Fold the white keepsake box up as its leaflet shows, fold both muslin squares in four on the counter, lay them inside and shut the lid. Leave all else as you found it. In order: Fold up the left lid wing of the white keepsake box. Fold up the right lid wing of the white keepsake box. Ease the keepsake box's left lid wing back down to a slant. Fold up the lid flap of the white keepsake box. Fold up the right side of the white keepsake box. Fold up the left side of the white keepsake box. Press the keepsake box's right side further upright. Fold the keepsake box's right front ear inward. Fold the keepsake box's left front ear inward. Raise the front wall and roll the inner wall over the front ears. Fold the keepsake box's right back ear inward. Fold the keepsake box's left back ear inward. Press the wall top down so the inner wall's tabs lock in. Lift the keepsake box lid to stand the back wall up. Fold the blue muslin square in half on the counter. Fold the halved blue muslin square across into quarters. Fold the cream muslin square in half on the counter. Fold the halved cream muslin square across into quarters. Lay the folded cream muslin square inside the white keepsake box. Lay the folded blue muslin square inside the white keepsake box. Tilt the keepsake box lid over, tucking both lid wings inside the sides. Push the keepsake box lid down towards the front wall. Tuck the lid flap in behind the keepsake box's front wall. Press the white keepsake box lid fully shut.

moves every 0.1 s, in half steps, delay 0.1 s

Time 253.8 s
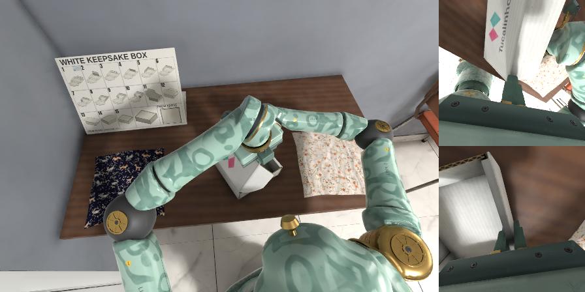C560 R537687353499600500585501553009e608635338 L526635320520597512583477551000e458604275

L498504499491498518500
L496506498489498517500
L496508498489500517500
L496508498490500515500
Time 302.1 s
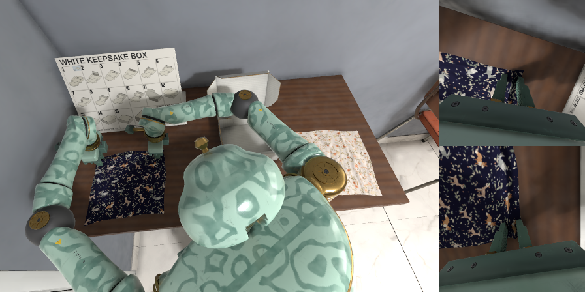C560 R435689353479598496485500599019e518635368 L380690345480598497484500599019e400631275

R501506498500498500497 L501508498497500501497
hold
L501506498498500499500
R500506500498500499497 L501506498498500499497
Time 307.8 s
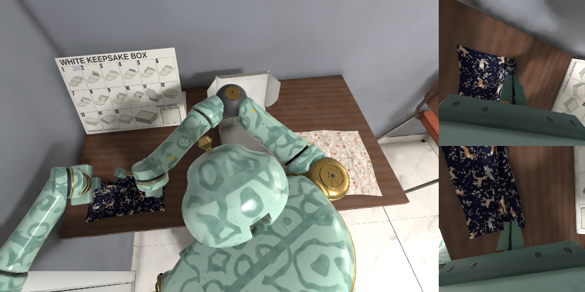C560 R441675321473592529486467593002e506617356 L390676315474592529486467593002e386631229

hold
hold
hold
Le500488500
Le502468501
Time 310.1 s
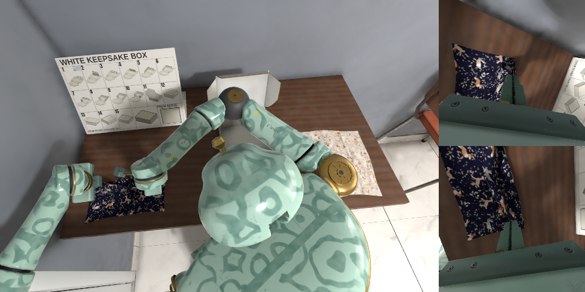C560 R441676322474592529486467593002e508617354 L390677317474592528486467593002e395626229

R489498504500502500500 L489498508 B495492505
R494498504 L493500505502502501500 B497495504
R497498501
hold
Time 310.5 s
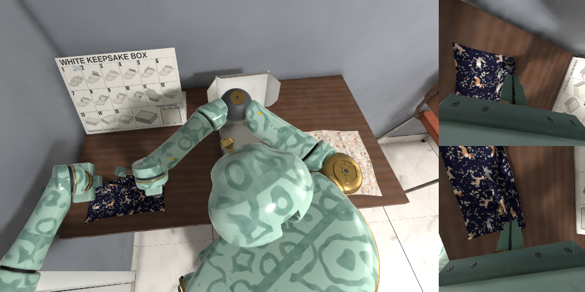C560 R441676322474592529486467593002e510618353 L390677317474592529486467593002e399627229

hold
hold
R503500495 L501500494
R501504489502500501500 L497502487
R501508485 L494506481502500501500
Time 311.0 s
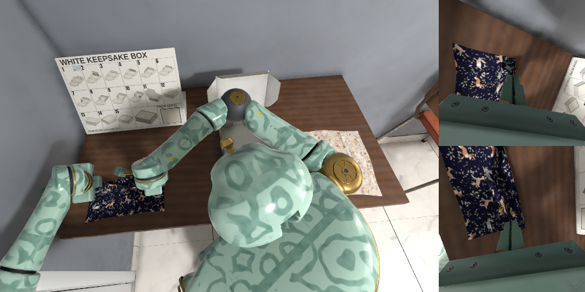C560 R441676322474592528486467593002e510618353 L389677317474592529487467593002e399627228

R503510481504500500500 L494508477504498500500
R503510481 L493508474
R502510479504498502500 L494508472
R502510479504498502500 L493508474502500501500
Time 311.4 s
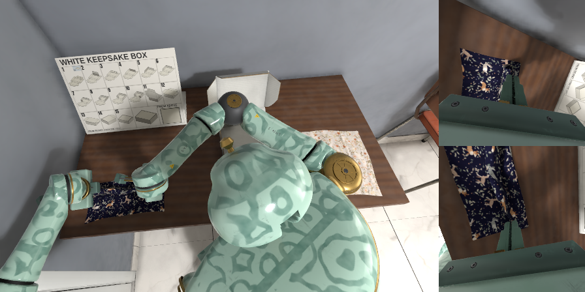C560 R441678318474592531486465593002e508618350 L388679312473591530486465593002e400628223

R502510479 L493510474504498500500
R502510479 L495510473
R502512479502500501500 L499512475
R503512481 L499512475
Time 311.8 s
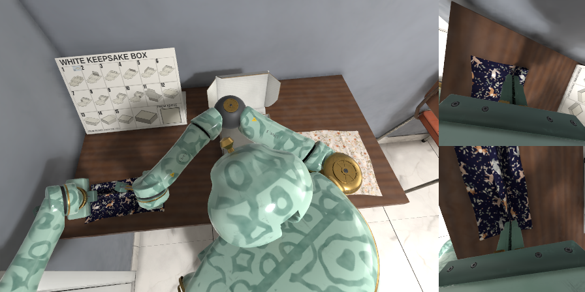C560 R441681314473591532485463592002e506619348 L386681307473591532485463592002e400630216

R503512479 L502514474
R503512479 L502514474
R503512479 L503514477
R502510483 L501512480
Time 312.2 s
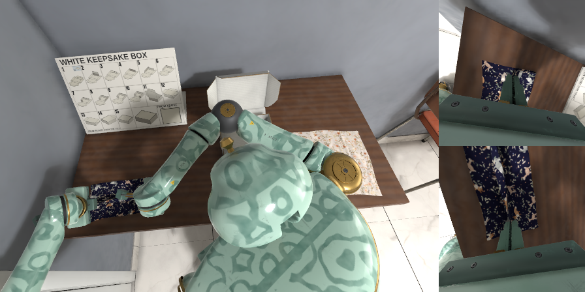C560 R441683310473591532486463592002e504621345 L386684301473591532485463592002e401631211

R501508489 L501508485
hold
R501500498
hold
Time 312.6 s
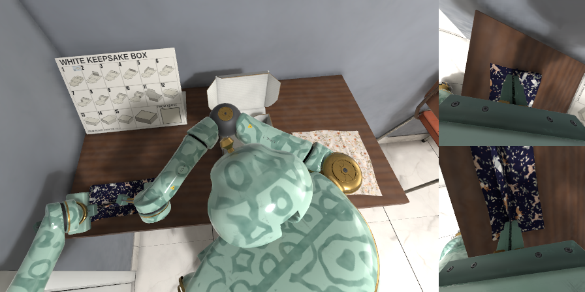C560 R442685308473591532486463592002e503622343 L386686298473591532485463592002e402632208

hold
R501498498500500500518 L501498498502500501518
R502496496500500500534 L502496496502500501534
R503494495
L500496496
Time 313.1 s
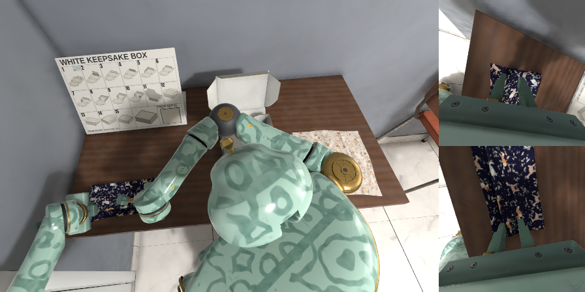C560 R442685307473591532485463592037e503622343 L387686298473591532485463592037e402632208

hold
R501498498
L503498499
hold
R500498500500500500504 L501498498498500499504
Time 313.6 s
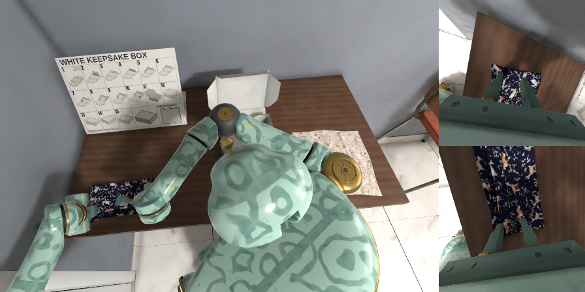C560 R442685307473591532485463592036e502621343 L387685298473591533485463592036e402632207

R501498498496500498500 L503496499496500498500
R500496496491500496507 L505494498493502496507
R498494495486502493500 L506494496485502495500
R496492494482502491508 L508492497481502493508
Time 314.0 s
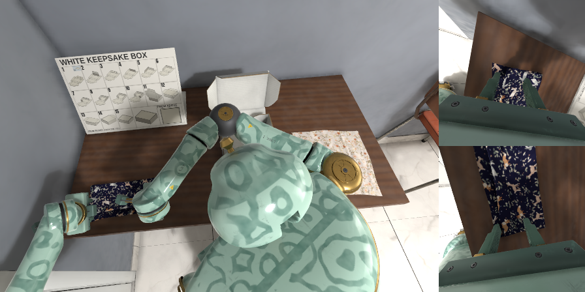C560 R442684306474592530485466593047e503622343 L387685297474592530485465593048e402631208

R495494493482502491500 L508492497480502490500
R495494491479502492510 L509494495480500490510
R495500488479502492500 L510500494479500492500
R495506488480500490510 L512506493479500492510
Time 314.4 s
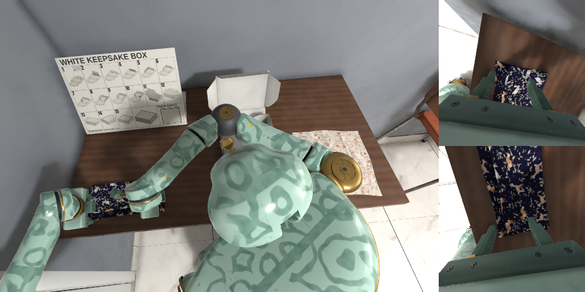C560 R441683305481597517485480597065e503624345 L388684297481597517484480597066e401629215

R494510486482500491500 L512510490480502490500
R492510485481500493505 L510510489482500491504
R492510489485500495500 L511508492486500493500
R495506493489500495500 L509506495489500495500
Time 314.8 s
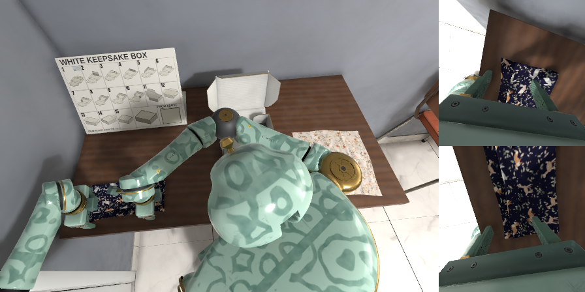C560 R439685302487599503484495599080e503629345 L391686295487599503484495599080e400628220

hold
R501500498498500499500
L501498498
hold
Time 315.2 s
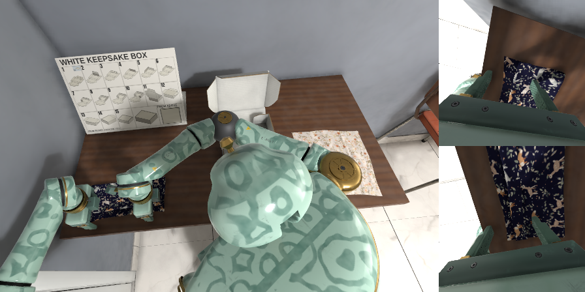C560 R438686301490599498484500599080e502631344 L392687294490599499484500599080e400628223

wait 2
R503500499
R504502500 L503500499
R507506499
R509506500 L504500500
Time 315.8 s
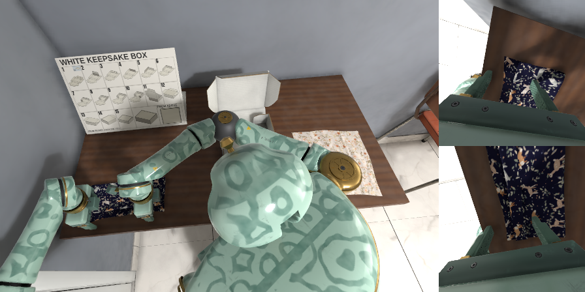C560 R438686301490599498484500599080e502631344 L392687294490599499484500599080e400628222

R509508500 L504500500
R509508500 L504500500
R509506495 L504502500
R506502492 L504502500
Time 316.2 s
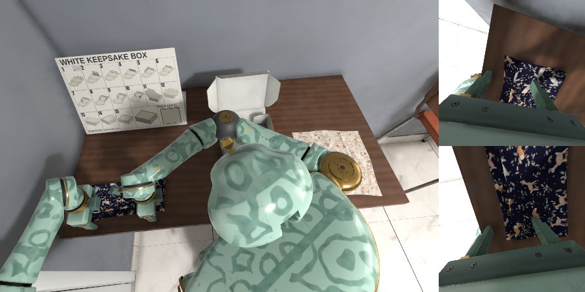C560 R440688301490599498484500599080e503632346 L392687294490599499484500599080e400628223

R504500491 L504500500
R504500488 L504500500
R504498488 L504500500
R504496488 L504500500
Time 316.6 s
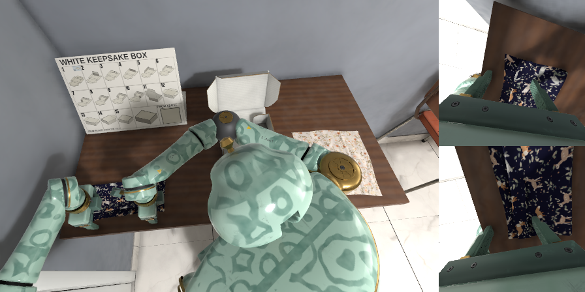C560 R441689300490599498484500599080e503632345 L393688294490599499484500599080e400628223

R503492490 L504500500
R503492490 L504500500
R502490492
R502488492 L504500500
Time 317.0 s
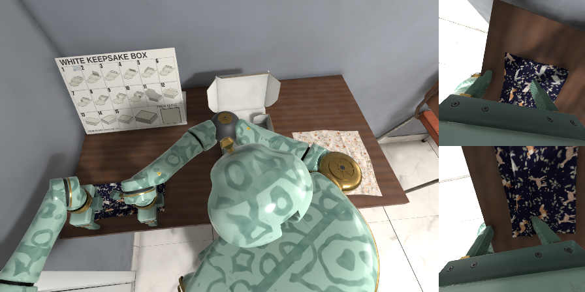C560 R441688298490599498484500599080e502632344 L394688295490599499484500599080e400628223

R502488492
R504490493 L504500500
R504490493 L504500500
R502490492 L504502500
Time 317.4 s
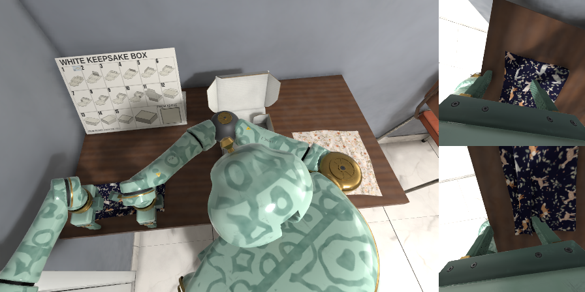C560 R442686296490599498484500599080e502630344 L394688295490599499484500599080e400628223

R503490490
R503492490 L504500500
R503494490
R504494488 L504500500
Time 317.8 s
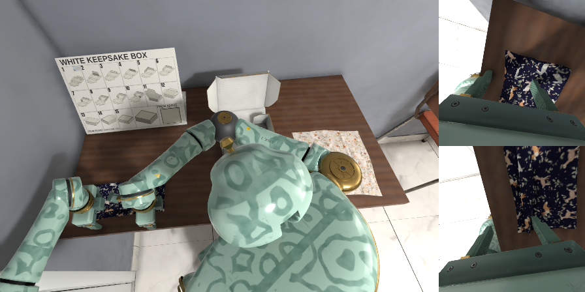C560 R442684294490599498484500599080e502629343 L395689295490599499484500599080e400629223

R502494487 L504500500
R502496487 L504500500
R504498488 L504500500
R504500488
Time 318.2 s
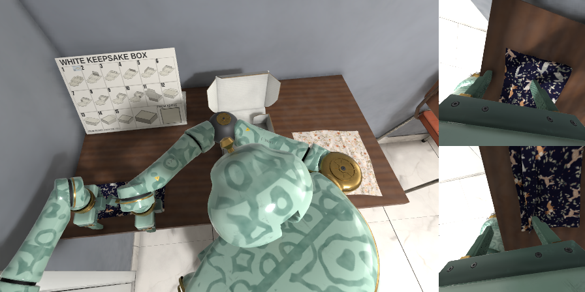C560 R442683292490599498484500599080e501629342 L396689295490599499484500599080e399629223

R504500487 L504500497
R503500486 L504502497
R503500490
R501500494 L504500500
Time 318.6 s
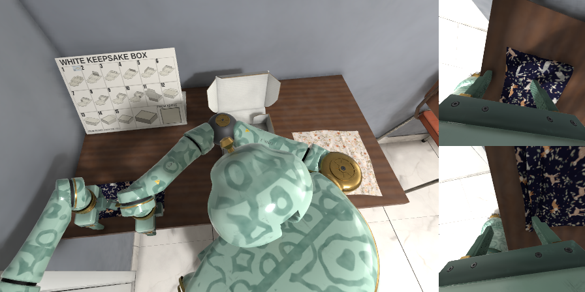C560 R443683289490599498484500599080e500629340 L396689295490599499484500599080e399629223

hold
R501498498
L500498500
hold
hold
